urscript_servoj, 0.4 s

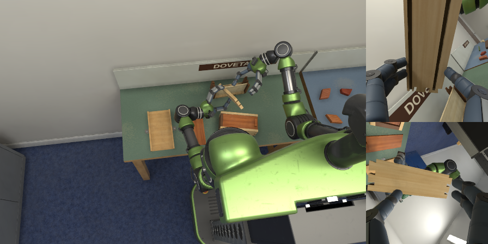R joints -5 24 89 56 -103 -150, 495 -2 1146, -68 64 -35, -72 -49 50, 89, tips 0 -54 145, 12 52 147, -12 52 147. L joints 11 -2 86 81 -97 -57, 503 66 1073, 46 -81 37, -48 -58 -66, 63, tips 0 39 145, 12 -42 147, -12 -41 146. Torso joints 748. Base. Camera -71 389 2256, 36 -8 -93, -13 -99 3
servoj([-0.0790, 0.4134, 1.5605, 0.9791, -1.8009, -2.6211]) # right
rq_move(75) # right
set_thumb([0.000, -0.054, 0.145]) # right
set_index([0.012, 0.052, 0.147]) # right
set_middle([-0.012, 0.052, 0.147]) # right
servoj([0.1868, -0.0387, 1.4954, 1.4155, -1.6987, -0.9888]) # left
rq_move(127) # left
set_thumb([0.000, 0.039, 0.145]) # left
set_index([0.012, -0.042, 0.147]) # left
set_middle([-0.012, -0.041, 0.146]) # left
set_torso([0.748])
set_base([0.000, 0.000, 0.0000])

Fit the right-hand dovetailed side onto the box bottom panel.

rq_move(73) # right
set_index([0.012, 0.053, 0.147]) # right
set_middle([-0.012, 0.053, 0.147]) # right
servoj([0.0877, -0.1522, 1.5410, 1.7420, -1.6679, -0.5795]) # left
rq_move(157) # left
set_thumb([0.000, 0.005, 0.135]) # left
set_index([0.012, -0.012, 0.141]) # left
set_middle([-0.012, -0.011, 0.139]) # left
set_base([0.000, 0.000, 0.0001])
